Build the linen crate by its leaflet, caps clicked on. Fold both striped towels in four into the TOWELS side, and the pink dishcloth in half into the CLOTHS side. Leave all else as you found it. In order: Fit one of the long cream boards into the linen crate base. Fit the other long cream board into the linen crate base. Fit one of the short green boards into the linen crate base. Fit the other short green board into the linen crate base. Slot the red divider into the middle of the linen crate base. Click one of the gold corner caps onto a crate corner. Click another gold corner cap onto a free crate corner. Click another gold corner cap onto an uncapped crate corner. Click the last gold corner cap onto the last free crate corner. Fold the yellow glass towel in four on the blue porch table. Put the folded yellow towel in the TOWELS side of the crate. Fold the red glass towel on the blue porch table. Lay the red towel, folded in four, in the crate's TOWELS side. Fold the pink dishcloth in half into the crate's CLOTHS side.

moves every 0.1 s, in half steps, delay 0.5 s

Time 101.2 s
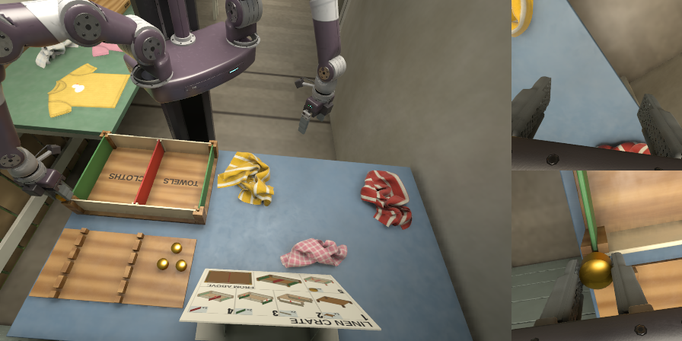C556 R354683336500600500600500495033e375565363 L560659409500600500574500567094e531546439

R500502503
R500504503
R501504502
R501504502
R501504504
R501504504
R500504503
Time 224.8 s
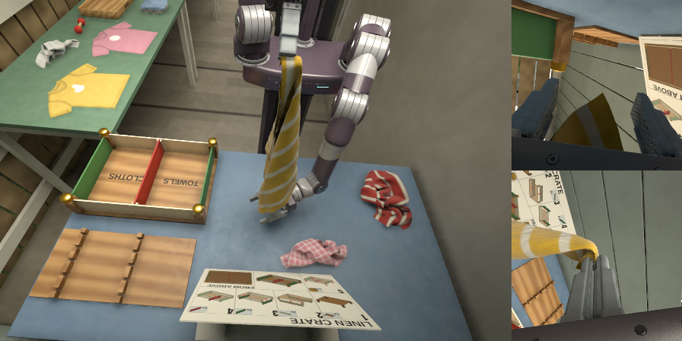C556 R516557346496550414498413450003e499516461 L510686331411521460541500409078e571610380

L501498502500500500490
L500498503500500500491
L500498503499500498492
L501498502499500498495
L501498502500500500500
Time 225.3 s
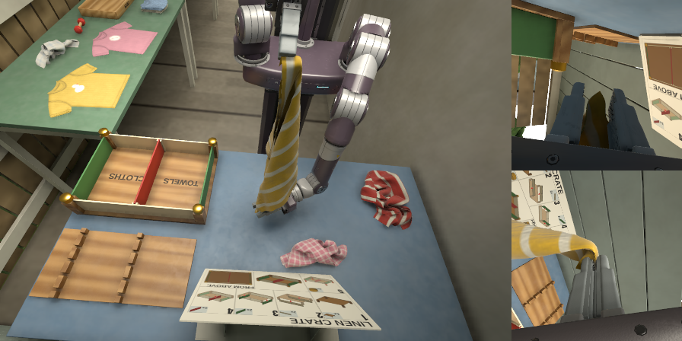C556 R516557346496550414498413450003e499516461 L510686331411521460541500409017e571611380

hold
hold
hold
hold
hold
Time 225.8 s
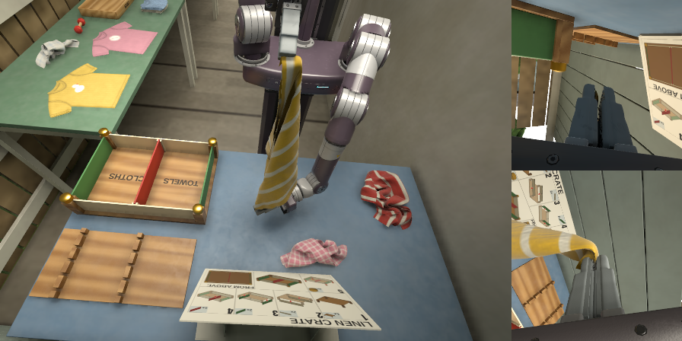C556 R516557346496550414498413450003e499516461 L510686331411521460541500409006e571610380

hold
hold
hold
hold
hold
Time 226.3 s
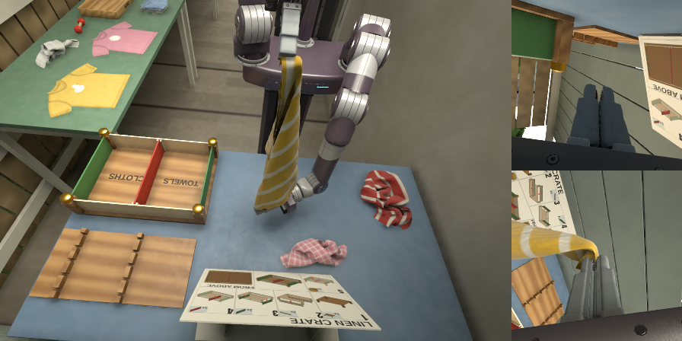C556 R516557346496550414498413450003e499516461 L510686331411521460541500409006e571610380

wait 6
R494498505 L514498504499498496500
R487500506503500500500 L528498505496498493500
R481504509504500499500 L542498506495498488500
R477506510504500499500 L552496505494498487500
R471508512506500500500 L559494507494498484500
R469510514506500500500 L563494508493496483500
R469514514506500500500 L566492509491496481500
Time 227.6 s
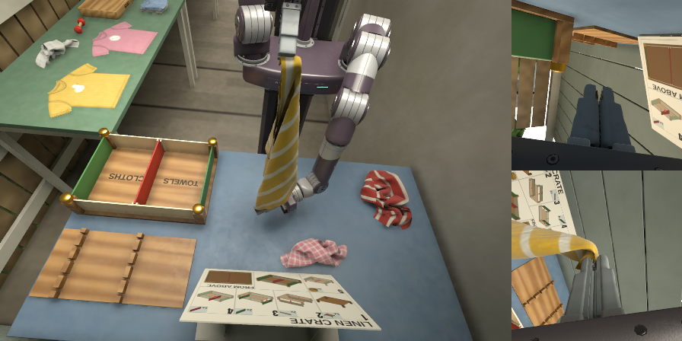C556 R515557346496550414498414450003e499516462 L512686331412523459542498409006e572609379

R471514512506500500500 L563490508493496480500
R472518511507500499500 L563488508493496480500
R470520511507500499500 L563486508491496481500
R472522511506500500500 L560482508493498483500
R474522510506500500500 L558482508494498481500
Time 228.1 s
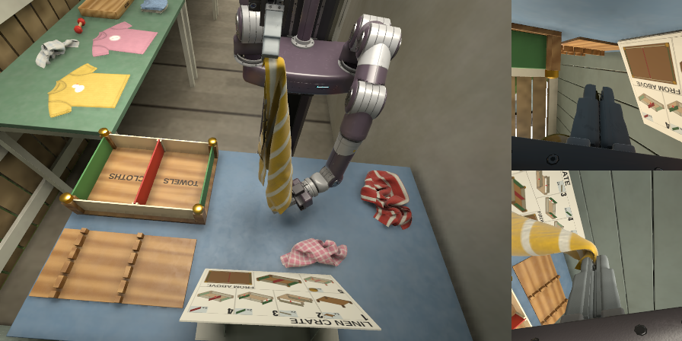C556 R507560349497555416497416445003e500516464 L528685333417533454544487411006e581599377

R475524511506500500500 L559482509493496480500
R475526511506500500500 L560478508491496481500
R475526511506500500500 L559478509491496481500
R474528510507500499500 L556478509491496481500
R474528510507500499500 L556476509493496480500
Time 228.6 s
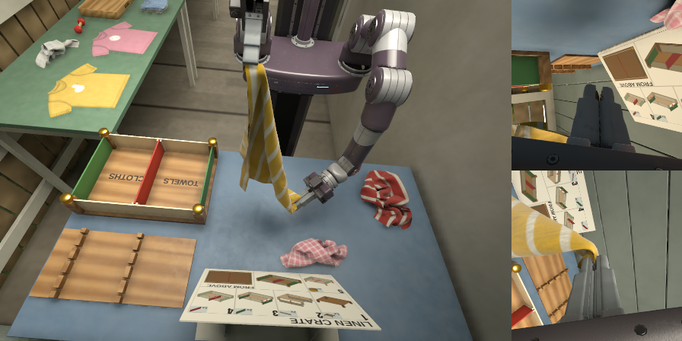C556 R499566351497559420497420441003e501515464 L545681335426544449542472414006e590588378

R477530510506500500500 L556474509493496480500
R480532510506500500500 L556474509493496483500
R480532510506500500500 L555472511493496483500
R481534509506500500500 L552470510493496480500
R484538509506500500500 L550468512493496480500
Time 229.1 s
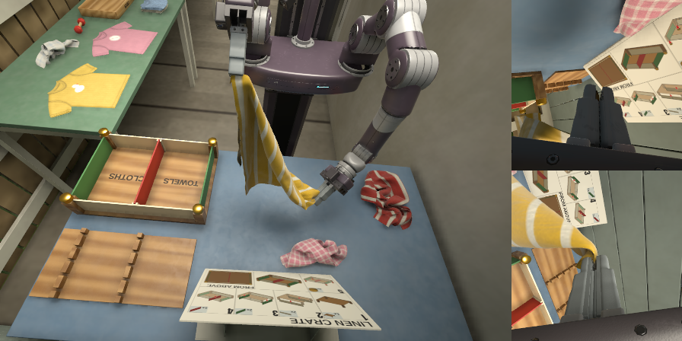C556 R492574353497564423497423436003e502515462 L561676337437552443539458418006e598576381

R484538509506502500500 L549466510491496481500
R485538510506500500500 L547464512491496481500
R487540509507500499500 L546464513491496481500
R488542508 L545462511493496480500
R491542508504500499500 L542462511493496480500
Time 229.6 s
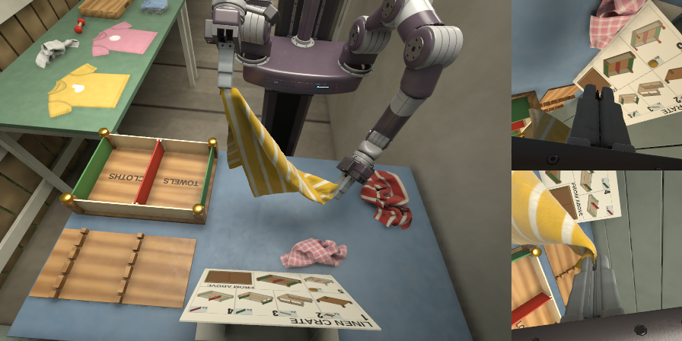C556 R487583355497568427497427432003e502516458 L576668340449559437534446423006e605565387

R494542508506500500500 L540460513491496481500
R495544507506500500500 L539460511493496483500
R497546505506500500500 L536458511493496483500
R498546507506500500500 L535458512491496481500
R501546507506500500500 L533458513493496480500
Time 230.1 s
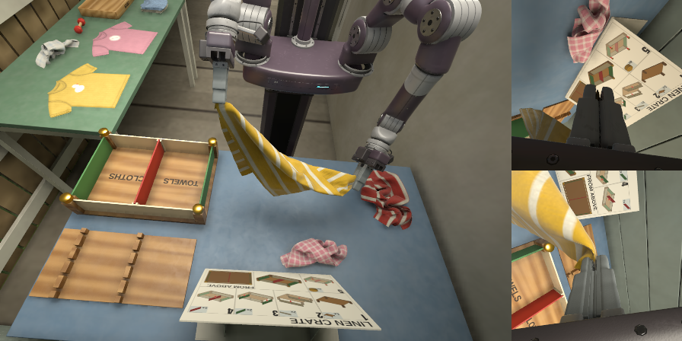C556 R483595356497572431497431428003e501518452 L589659343462562431525435428006e608554395

R502548506504500499500 L532456512493496480500
R504548507504500499500 L529456512491498481500
R505548506506500500500 L527456513491498481500
R508548506506500500500 L525456513493496483500
R510544505506500500500e493512471 L522458513493496483500
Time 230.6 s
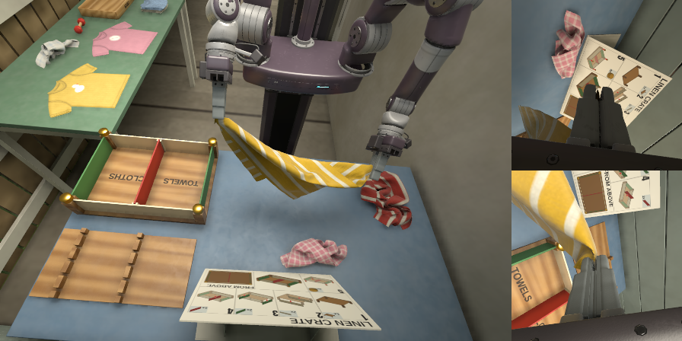C556 R482608357497576436497436424003e499522446 L600648346476562425515426434005e609544406

R510540505504500499500e495512473 L518460511494496484500
R508532503504500499500e497514481 L515468508495496488500
R507524505 L509478508496498490500e495486512
R504510505 L504488505
R501502502 L501496502
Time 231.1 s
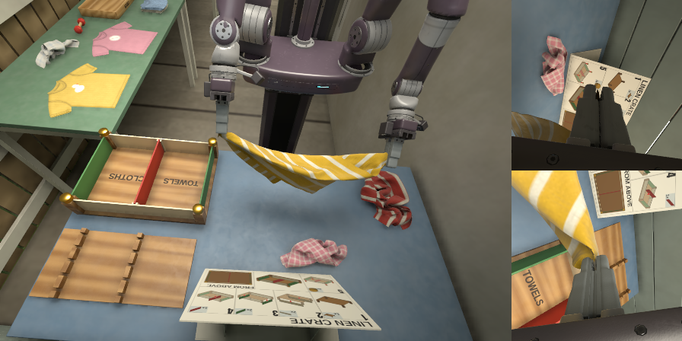C556 R484622358497580440497440420003e497527438 L607636349489560420503420440005e606535417

hold
hold
hold
hold
hold
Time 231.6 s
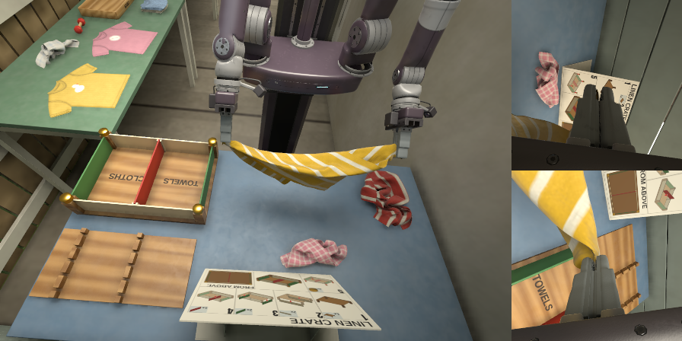C556 R486629359498582443496442418003e497530436 L610630351496558418497418442005e605531421

hold
hold
hold
hold
hold
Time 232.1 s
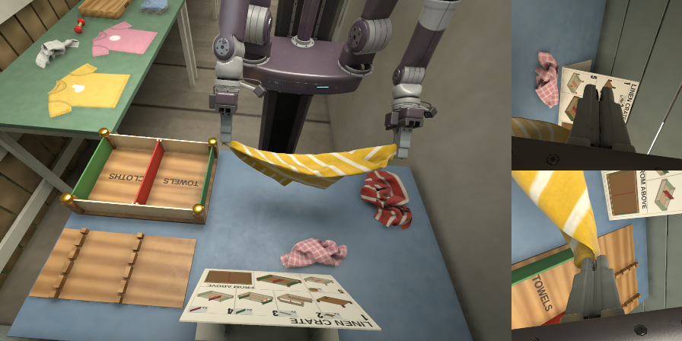C556 R486629359498582442496442418003e497530436 L610630351496558418497418442005e605532421

hold
hold
hold
R501498513503500500500 L501498513500498500500
R500496527507500499500 L500498527503496500500
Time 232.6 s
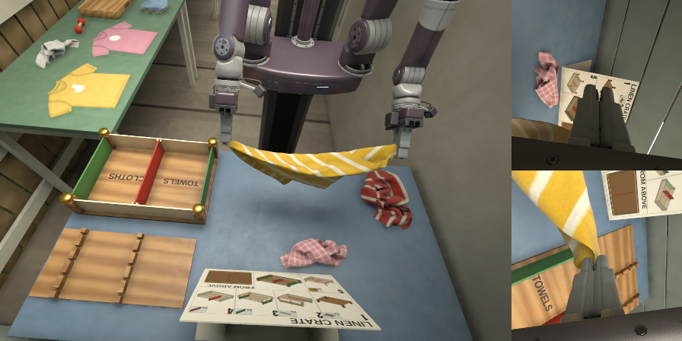C556 R486629359498582443496442418003e497530436 L610630351496558418497418442005e605532421

R496496538510500499500 L500496540506494500500
R496498546513500499500 L501496547507494499500
R497496551514500501500 L501498550508494501500
R498496549516500500500e501480502 L500498551508492501500e493478522
R498498549514500498500 L500498551510492499500
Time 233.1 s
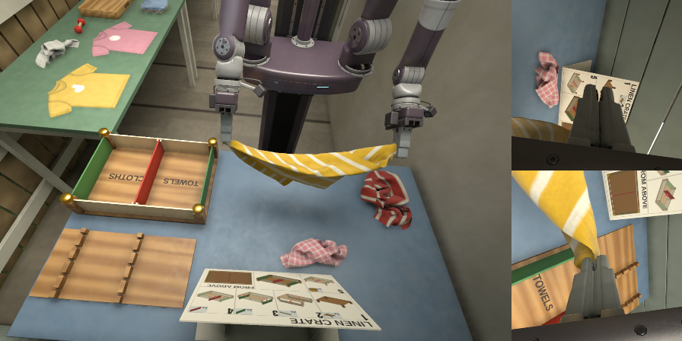C556 R486629361498583444496444417003e497528436 L610630353497558419498419442005e604531423

R497498551513500499500 L501498550508494501500
R497506551514500501500 L501504550507494499500
R497512542514502501500 L500508540506494500500
R496524517513502499500 L499522514506494500500
R498536489510500499500 L499536487
